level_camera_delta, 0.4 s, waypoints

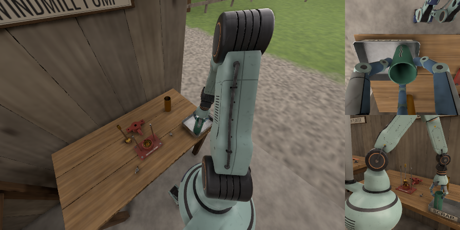R 192 667 455, 1 100 0, -99 0 -17, 51, tips 0 -33 146, 29 17 146, -29 17 146. Base. Camera 796, 0 79 61, 100 0 0

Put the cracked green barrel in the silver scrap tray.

R500500499500500500487t500499500i501500500m499500500 B500500500
